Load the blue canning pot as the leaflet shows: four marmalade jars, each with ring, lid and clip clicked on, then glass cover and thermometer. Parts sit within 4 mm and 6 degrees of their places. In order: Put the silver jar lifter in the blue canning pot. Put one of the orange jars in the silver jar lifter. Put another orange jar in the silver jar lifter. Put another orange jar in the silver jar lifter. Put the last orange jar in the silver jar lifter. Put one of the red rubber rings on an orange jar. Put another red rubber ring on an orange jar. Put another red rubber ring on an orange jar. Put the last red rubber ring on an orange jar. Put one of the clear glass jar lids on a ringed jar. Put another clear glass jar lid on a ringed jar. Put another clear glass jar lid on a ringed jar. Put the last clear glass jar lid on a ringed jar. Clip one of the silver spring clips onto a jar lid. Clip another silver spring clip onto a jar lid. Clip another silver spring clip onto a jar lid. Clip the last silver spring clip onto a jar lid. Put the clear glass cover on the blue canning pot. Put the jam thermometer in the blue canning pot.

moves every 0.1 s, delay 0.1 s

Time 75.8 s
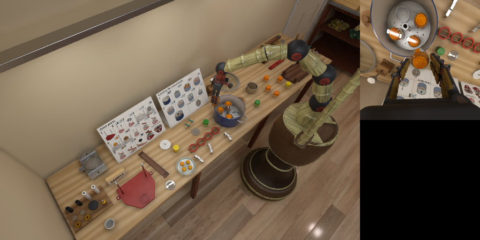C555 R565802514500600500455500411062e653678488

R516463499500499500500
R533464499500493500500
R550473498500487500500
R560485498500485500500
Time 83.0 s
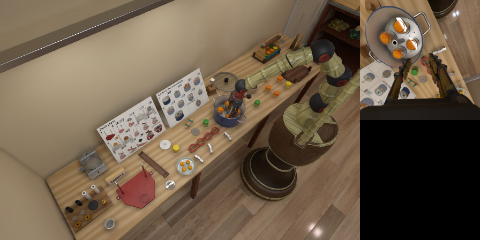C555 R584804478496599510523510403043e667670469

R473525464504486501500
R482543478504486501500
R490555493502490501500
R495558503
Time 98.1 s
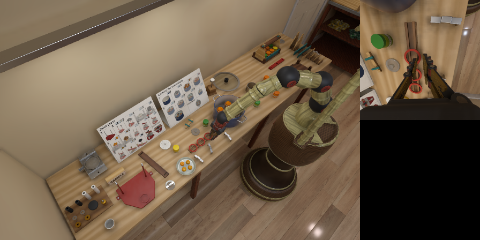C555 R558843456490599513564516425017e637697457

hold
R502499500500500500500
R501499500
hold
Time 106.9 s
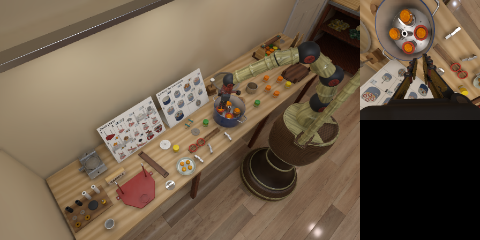C555 R570802491500599513496513401016e657675474

R469503442501492500500
R471507443501492501500
R473510443500493501500
R473511443500493501500
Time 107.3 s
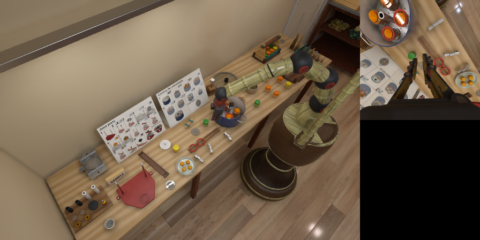C555 R556805466499599515507515401016e647682463

R472513443500493501500
R472520446501492501500
R475529453501492501500
R482544470500495501500
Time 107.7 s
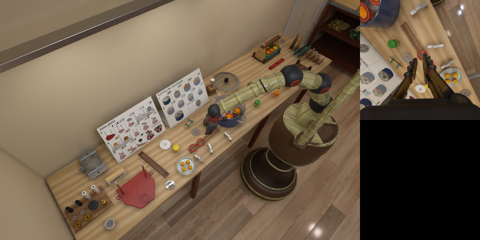C555 R544814443498599517518517403016e636694451

R489555489
R495556503
R498549507
R501535506
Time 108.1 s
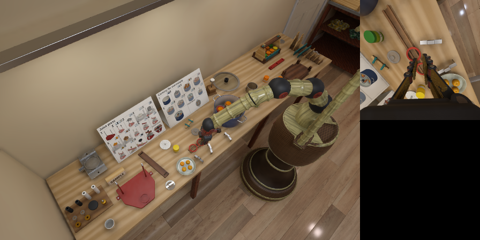C555 R540838441498599517520517403016e627709448

R501520504
R501507503
R502502502
hold
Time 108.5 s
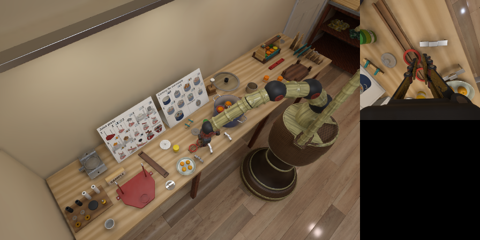C555 R540844442497599516520517403016e626712449

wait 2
R501499501
R501501502
R501502502
R501502501
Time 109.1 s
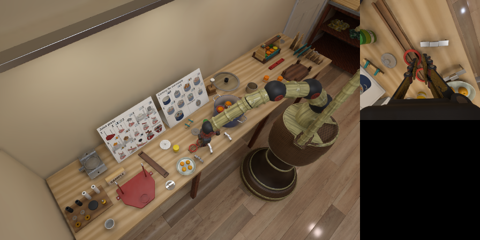C555 R540845443497599516520517403016e625713449

R501502501
R501503501
R501503501
R501503501
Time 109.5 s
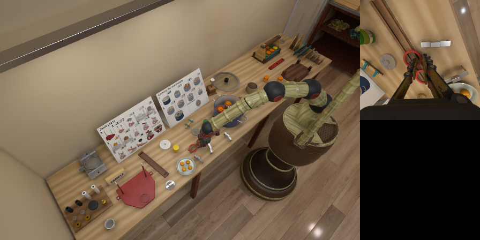C555 R540847443497599516520517403016e625714449

R501503500
R501503500
R501502500
R502501500
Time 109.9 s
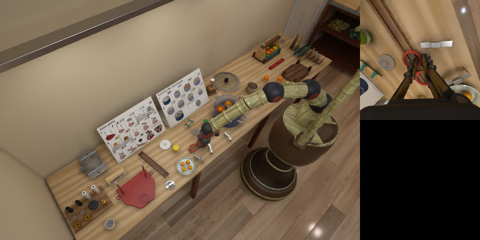C555 R539849443497599516520517403016e624715449

R502501500
R502502500
R501498500
hold
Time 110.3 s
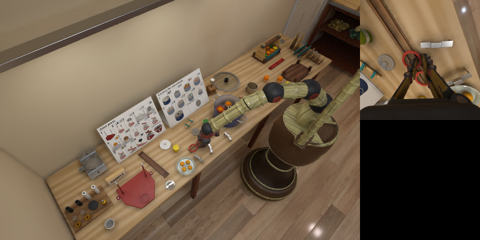C555 R539849443496599516520517403016e624716449

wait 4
R502499500500500500484
R502500500
hold
hold
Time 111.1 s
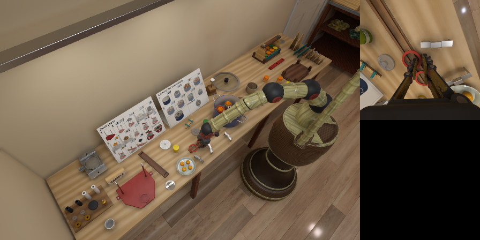C555 R539849443497599516520517403016e624716449

hold
R502500500
hold
hold
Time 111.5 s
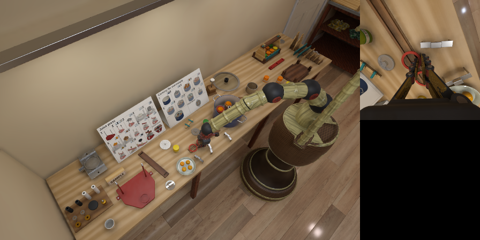C555 R539849443497599516520517403007e624716449

hold
hold
R502494499
R503485498
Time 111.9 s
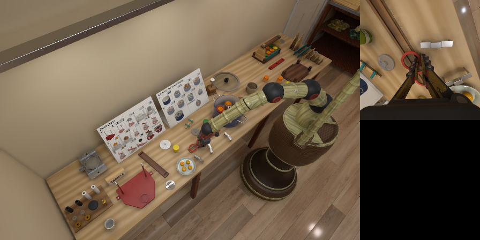C555 R539849443497599516520517403007e624715449

R502469496
R503456494
R504444492
R507439493
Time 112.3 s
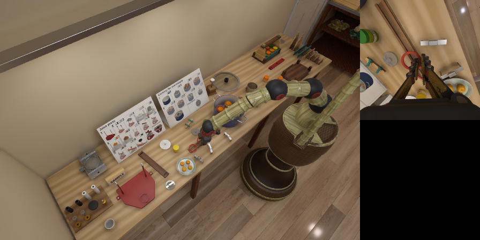C555 R540835441496599516520517403007e630705449

R514440502500501499500
R524447515499503499500
R534460529499505499500
R541472539499506499500
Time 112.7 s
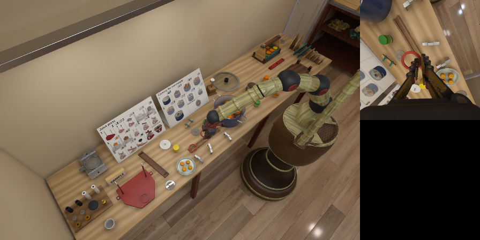C555 R547812444496599515517516403007e642688454

R544481543499506499500
R545484544500506499500
R546486544500506499500
R546488544500506499500
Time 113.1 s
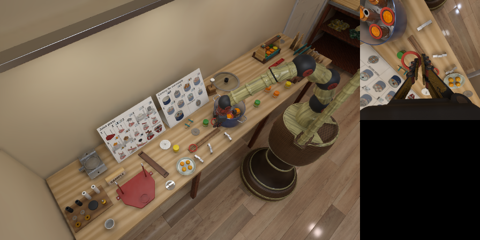C555 R566804462497599514509514401007e657675463

R547492543500506499500
R548495543500506499500
R549497543500506499500
R549499543500506499500
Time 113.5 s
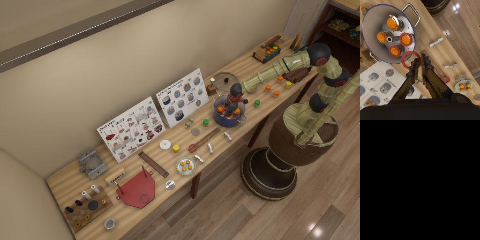C555 R585802481498599513500513401007e672667471

R548504542500506499500
R546512540500506498500
R536528534500505498500
R524544526
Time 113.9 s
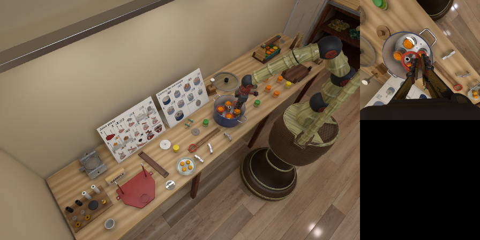C555 R605805498500599511492511401007e679666477

R513550516
R505546508
R503532504501500501500
R503519502
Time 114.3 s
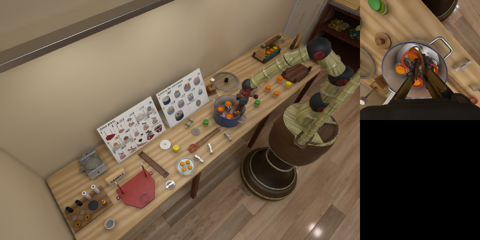C555 R609826504502599511491511401007e669673481

R503507501
hold
hold
hold
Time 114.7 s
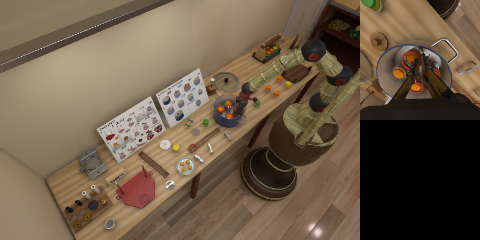C555 R609829504501599512491512401007e668674482

hold
R501499500
hold
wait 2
R502500500
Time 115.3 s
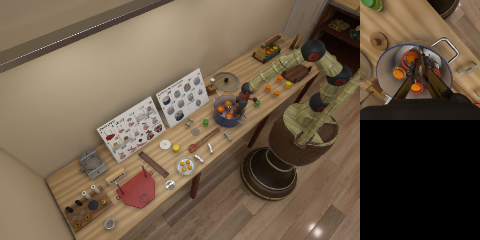C555 R609829505501599512491512401007e668675482

R502501500
R502502500
R501502500
R501501500
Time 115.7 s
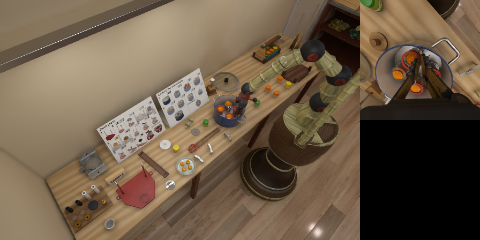C555 R609831505501599512491512401007e667675482

hold
hold
R502498499
R502499499500500500510
R502499499500500500509
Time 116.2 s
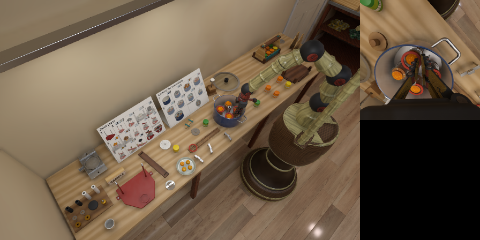C555 R610831504501599512491512401007e667675482

hold
hold
hold
hold
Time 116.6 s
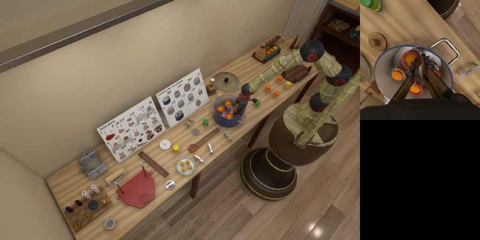C555 R610831504501599512491512401013e667675482

hold
hold
R501492500
R501484498
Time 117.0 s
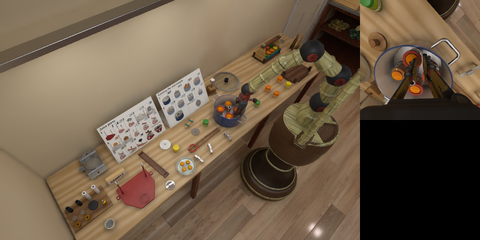C555 R610830504501599512491512401016e667675482

R501471496
R499462493500499500500
R493459487500494500500
R489465481499488500500
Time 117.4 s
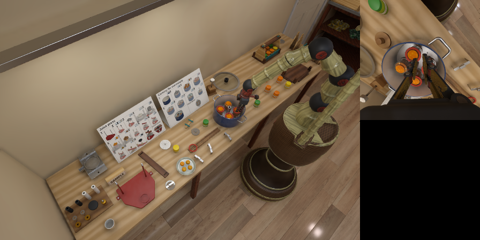C555 R608816501500599512495512401016e676668478

R485476479499480500500
R484485479499473500500
R483492478500469501500
R481496477500469501500
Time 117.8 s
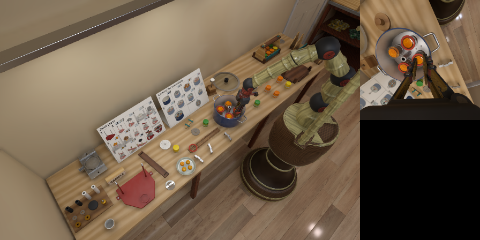C555 R601809492496599511531512406016e678666474

R480498474501469501500
R478499473501470502500
R479501474501470502500
R481504477502470502500
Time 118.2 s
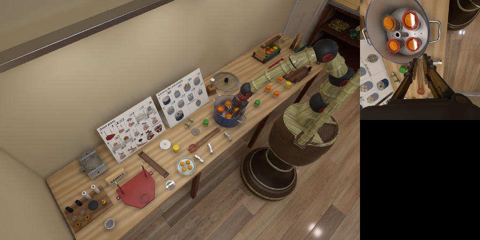C555 R591809480490599509570514430016e674667471

R485508483502475502500
R488510488501481502500
R493512493500489501500
R497511497
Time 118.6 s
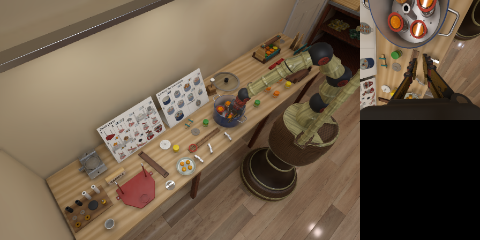C555 R585814474486599508587516453016e668670469

R499506499
hold
hold
hold
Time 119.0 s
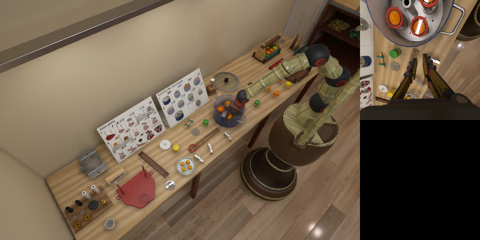C555 R584816474486599508587516454016e667671469

hold
B500505500
B501514500
R500499499 B501523500
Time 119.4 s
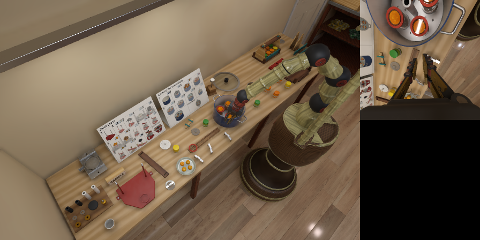C555 R583816473485599507587517453016e665671467

B501531500
B501539500
B502546500
B502551500
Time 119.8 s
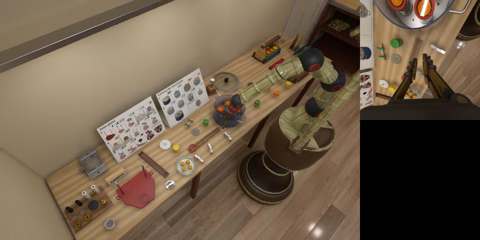C555 R570816462485599508587516453016e652672456

B502554500
B502555500
B502555500
B502552500
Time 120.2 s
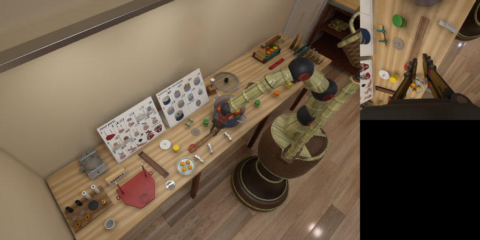C555 R552816446485599508587516453016e635671441

B502548500
B502542500
B501535500
B501527501
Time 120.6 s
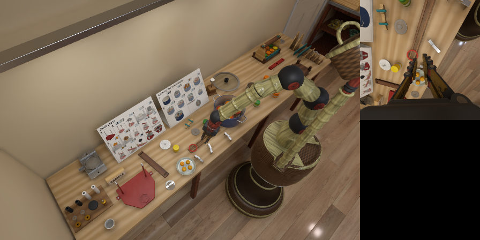C555 R539817434486599508587516453016e622671428

B501517500
B500508500
hold
hold
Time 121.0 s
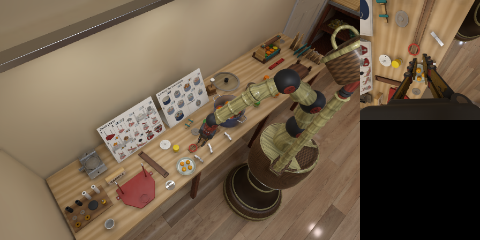C555 R536816430485599508587516453016e618671425

hold
hold
hold
hold
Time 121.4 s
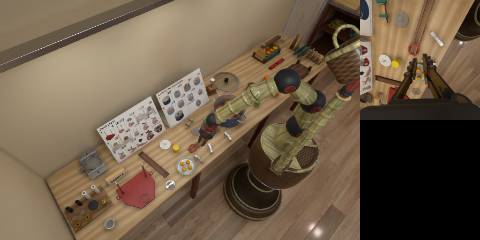C555 R535817430486599508587516454016e618671425

hold
R499504503
R496512505
R494527505
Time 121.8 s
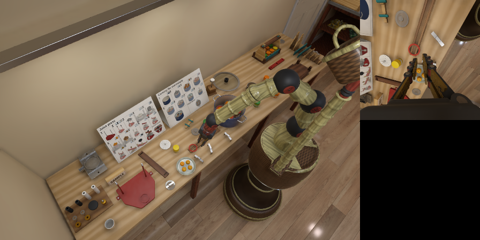C555 R534819431485599508587516454016e615673426

R494540505
R494546504
R495544503
R497532502
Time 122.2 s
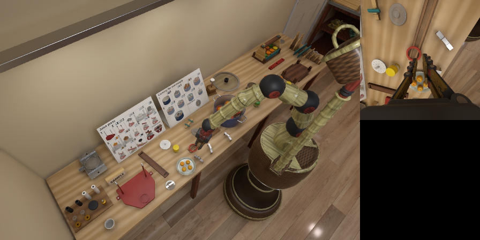C555 R531838433486599507587516453016e602684427

R500519501
R501507501
hold
hold
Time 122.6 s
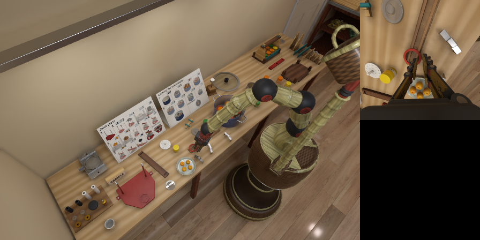C555 R530844434485599507587516453016e599688427

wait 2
R501499501
R501501501
R501502501
R501503501
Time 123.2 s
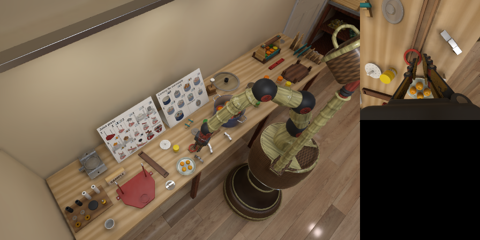C555 R530845434485599507587516454016e599688427

R501503501
R501503500
R500502500
R500502500
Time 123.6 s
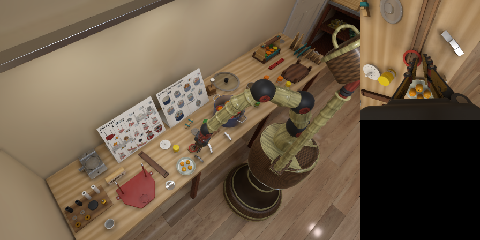C555 R530847434486599507587516454016e597690427

R501503501
R501503501
R501502500
R501501500
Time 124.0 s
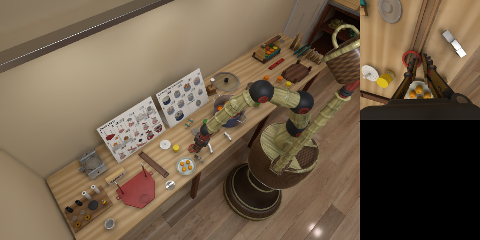C555 R530849435485599507587516454016e596691427

R502501500
R502502500
R501498500
hold
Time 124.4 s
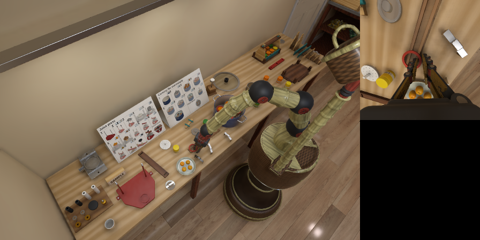C555 R530849434485599508587517454016e596691427

hold
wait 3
R502499500500500500484
R502500500
hold
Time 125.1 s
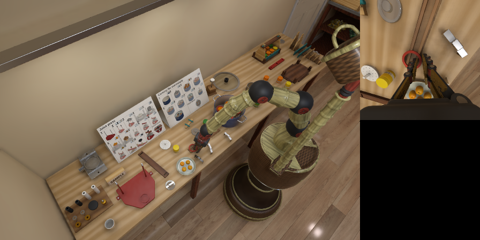C555 R530849434485599508587517454016e596691427

R502501500
hold
hold
R504493499
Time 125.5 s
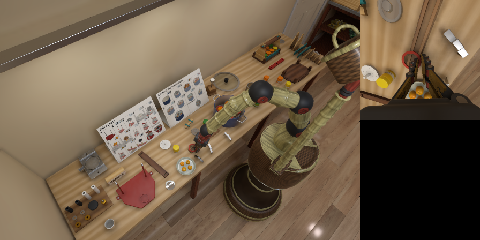C555 R529849435485599508587517454008e596692427

R505484498
R506466497
R508452496
R511441497
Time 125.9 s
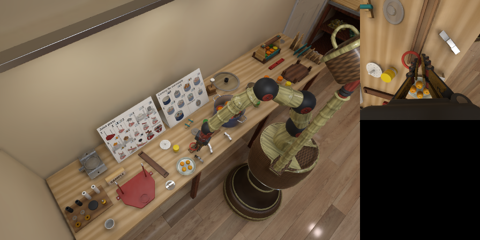C555 R532837433485599508587517454007e604683427

R514437501
R520441514500498499500
R528451529500496498500
R534465543500495498500
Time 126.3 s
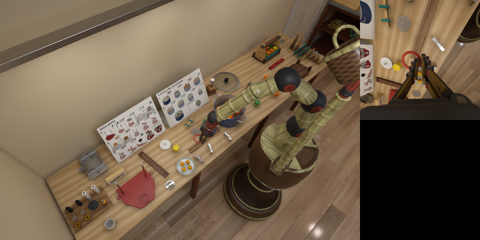C555 R540813439485599507588517456007e623668429

R536477551500494498500
R537484554500494498500
R538485555501494499500
R539486555501494499500
